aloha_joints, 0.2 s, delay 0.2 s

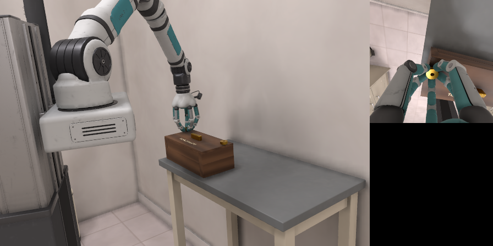R joints -55 48 90 -1 42 166, 400 479 117, 0 -1 -100, -36 -93 1, 22, tips 0 -18 146, 19 -6 146, 12 17 146, -10 15 147, -16 -5 147. Torso joints 751. Base. Camera 136 -840 463, 19 95 -24, 97 -21 -8
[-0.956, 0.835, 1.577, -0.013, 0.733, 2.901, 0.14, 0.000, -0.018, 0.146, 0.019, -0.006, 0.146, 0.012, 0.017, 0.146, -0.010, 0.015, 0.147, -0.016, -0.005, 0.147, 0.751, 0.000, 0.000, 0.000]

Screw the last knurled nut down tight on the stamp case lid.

[-0.955, 0.833, 1.578, -0.010, 0.736, 2.936, 0.16, 0.000, -0.021, 0.147, 0.020, -0.006, 0.146, 0.012, 0.018, 0.146, -0.011, 0.017, 0.147, -0.017, -0.005, 0.147, 0.751, 0.000, 0.000, 0.000]
